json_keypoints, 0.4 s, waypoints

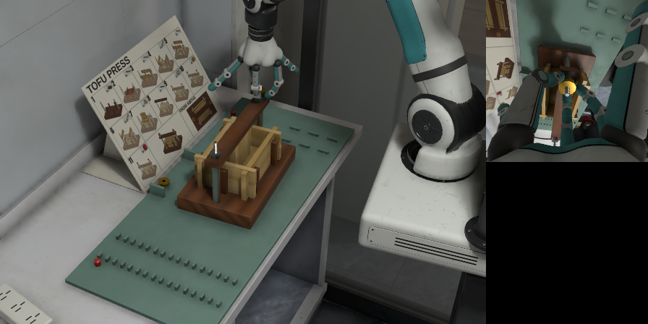R 521 -251 973, 0 0 -100, -68 73 0, 26, tips 0 -21 148, 112 -37 130, 13 17 148, -12 17 148, -112 -37 130. Base. Camera 10 1234 1960, 28 -74 -61, -94 -35 0
{"arm": {"points": [521.9, -251.4, 1092.7, 537.1, -268.1, 972.7, 505.9, -234.4, 972.8], "thumb": [0.0, -20.5, 148.1], "index": [112.2, -36.6, 129.8], "middle": [13.2, 17.3, 147.5], "ring": [-12.0, 16.8, 148.3], "little": [-112.5, -36.5, 129.5]}, "base": [0.0, 0.0, 0.000]}

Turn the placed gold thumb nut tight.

{"arm": {"points": [522.0, -252.1, 1091.4, 523.2, -265.6, 971.3, 520.0, -237.6, 971.4], "thumb": [0.0, 12.1, 123.3], "index": [102.3, -33.7, 137.6], "middle": [-5.0, -5.4, 128.1], "ring": [5.7, -8.6, 126.5], "little": [-102.8, -33.8, 137.2]}, "base": [-0.1, -0.2, 0.000]}
